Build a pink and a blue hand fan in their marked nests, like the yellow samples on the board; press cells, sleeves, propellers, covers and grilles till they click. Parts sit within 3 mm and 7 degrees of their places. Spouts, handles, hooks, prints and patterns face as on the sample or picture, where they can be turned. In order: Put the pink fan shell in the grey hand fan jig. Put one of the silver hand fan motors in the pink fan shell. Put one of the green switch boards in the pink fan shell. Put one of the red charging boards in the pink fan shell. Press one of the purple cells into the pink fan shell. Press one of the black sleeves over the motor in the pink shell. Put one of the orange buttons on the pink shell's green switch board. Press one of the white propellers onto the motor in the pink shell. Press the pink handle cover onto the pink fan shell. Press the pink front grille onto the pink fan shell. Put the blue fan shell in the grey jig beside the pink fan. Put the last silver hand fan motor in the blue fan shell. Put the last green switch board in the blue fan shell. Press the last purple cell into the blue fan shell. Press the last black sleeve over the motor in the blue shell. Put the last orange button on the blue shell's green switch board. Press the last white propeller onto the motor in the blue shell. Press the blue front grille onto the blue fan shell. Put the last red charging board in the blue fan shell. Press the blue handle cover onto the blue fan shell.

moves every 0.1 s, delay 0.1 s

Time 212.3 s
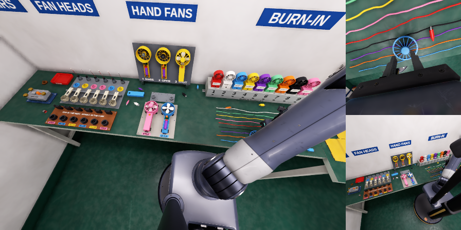C560 R626673315499600501599501488039e588544289

R501509500
hold
hold
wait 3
R498500500
hold
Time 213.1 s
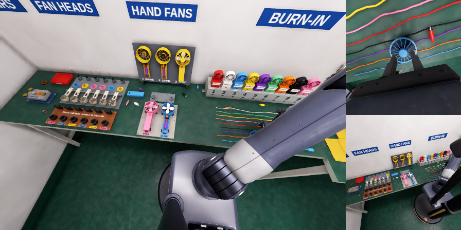C560 R627676315500600500599500487039e590545290

hold
hold
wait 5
R500507499
R500514499
R500515499
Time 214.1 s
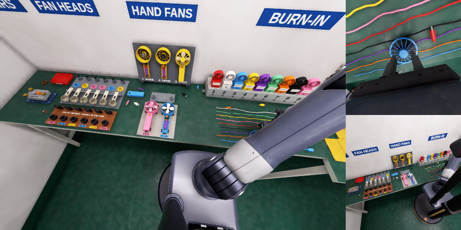C560 R627679315500600500599500487039e592547291

R500512500
R500506500
hold
hold
R499500499501500500481
